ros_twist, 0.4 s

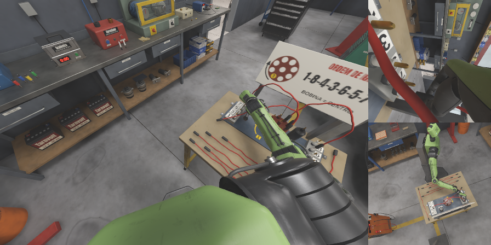R 541 -615 114, 24 -82 -52, 96 26 4, 2, tips 14 35 124, 16 59 125, 7 45 63, -10 43 55. Base. Head -18 56. Camera 116 -21 698, 53 -17 -83, -31 -95 0

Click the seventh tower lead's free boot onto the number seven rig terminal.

twist: {linear: {x: -0.004, y: -0.003, z: -0.013}, angular: {x: 0.00, y: 0.00, z: 0.01}}
gripper: {position: 0.000}
thumb: {thumb_x: 0.000, thumb_y: 0.000, thumb_z: 0.000}
index: {index_x: 0.000, index_y: 0.000, index_z: 0.000}
middle: {middle_x: 0.000, middle_y: 0.000, middle_z: 0.000}
ring: {ring_x: 0.000, ring_y: 0.000, ring_z: 0.000}
cmd_vel: {linear: {x: 0.000, y: 0.000}, angular: {z: 0.000}}
head: {pan: 0.00, tilt: 0.00}
